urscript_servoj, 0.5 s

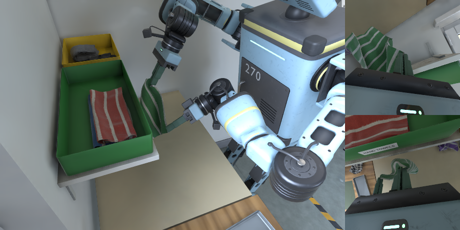R joints 128 26 -101 106 84 -79 -99, 499 -77 1179, 49 0 -87, 0 -100 0, 2. L joints 85 27 -87 124 19 -92 46, 485 48 1064, 83 -9 -55, 43 72 54, 2. Torso joints 502. Base. Camera 669 521 1553, -29 -71 -65, -93 36 1
servoj([2.2258, 0.4479, -1.7633, 1.8469, 1.4664, -1.3770, -1.7240]) # right
rq_move(250) # right
servoj([1.4856, 0.4684, -1.5113, 2.1652, 0.3285, -1.6144, 0.8045]) # left
rq_move(251) # left
set_torso([0.502])
set_base([0.000, 0.000, 0.0000])

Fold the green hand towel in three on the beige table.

servoj([2.1909, 0.4455, -1.8276, 1.9649, 1.2478, -1.3358, -1.5547]) # right
rq_move(255) # right
servoj([1.6404, 0.5650, -1.5178, 2.1861, 0.5760, -1.5828, 0.4523]) # left
rq_move(255) # left
set_base([0.000, 0.000, 0.0001])
